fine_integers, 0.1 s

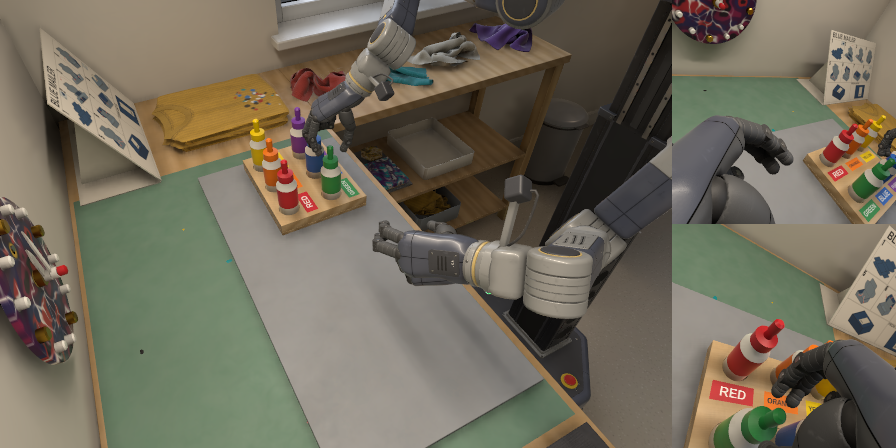R 470 -284 168, 2 1 -100, 93 -36 2, 37, tips 15 21 124, 24 73 125, 6 73 125, -10 40 65, -22 40 58. L 495 42 232, -29 -82 -50, -94 33 1, 58, tips 15 -11 124, 24 -83 126, 6 -84 125, -10 -40 66, -21 -39 59. Base. Camera 804 423 731, -31 -63 -71, -89 45 -1
46985,-28381,16756,25809,17760,371,3746,1518,2058,12428,2413,7317,12546,576,7291,12497,-1028,4049,6470,-2206,3954,5814,49465,4232,23180,12646,-17727,7196,5756,1461,-1070,12416,2395,-8302,12558,633,-8351,12526,-1034,-4042,6570,-2120,-3929,5941,0,0,0

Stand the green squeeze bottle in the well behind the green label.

44376,-28329,21272,25806,17774,348,3731,1537,2066,12430,2414,7307,12547,575,7283,12498,-1032,4046,6553,-2106,3954,5914,49444,4263,23206,12645,-17733,7201,5774,1474,-1110,12439,2392,-8366,12576,654,-8414,12539,-1043,-4110,6493,-2151,-3931,5883,1,5,2
